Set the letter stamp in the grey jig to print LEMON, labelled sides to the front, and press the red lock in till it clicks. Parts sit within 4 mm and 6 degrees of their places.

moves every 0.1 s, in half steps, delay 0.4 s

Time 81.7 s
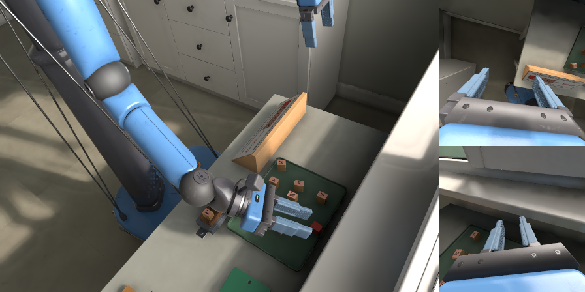C549 R519657326590538479484485403034e420606396 L547630447514599491442501419094e468591483

R479518519500468516500
R476520518501466518500
R473522518505468518500
R471526517508470518500
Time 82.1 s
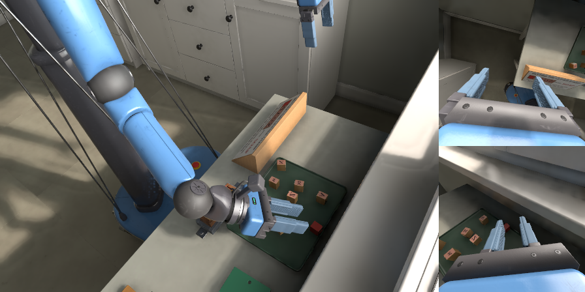C549 R516661330588548500511481403034e422606393 L547630447514599491442501419094e468591483

R472530516513474518500
R477528513513478515500
R486520508510486510500
R495512503506494506500
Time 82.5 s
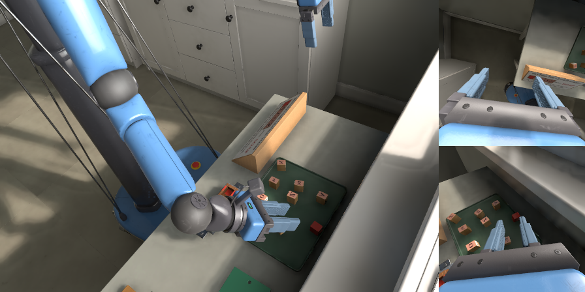C549 R511665334578559522537485408034e426605387 L547630447514599491442501419094e468591483

R498506501502498503500
R498502501501500502500
hold
hold
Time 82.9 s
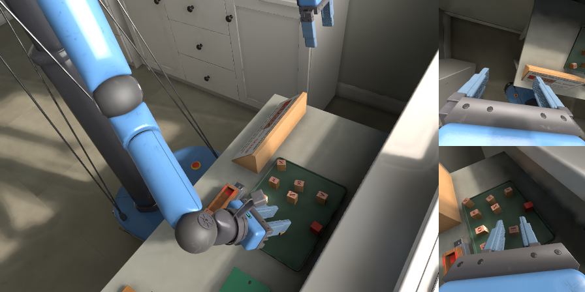C549 R506671337566564539552498415034e430604379 L547630447514599491442501419094e468591483

R503504498
R504510495
R502516496
R501520497
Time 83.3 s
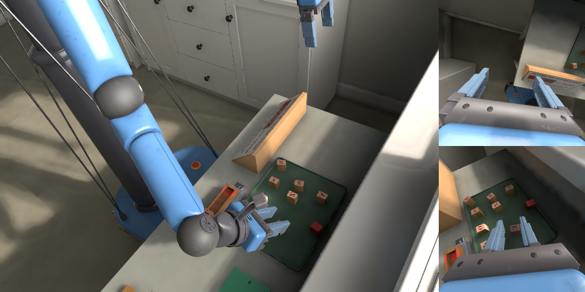C549 R506672337565564541553500415034e431603378 L547630447514599491442501419094e468591483

R499516498
R498508501
R500502500
hold
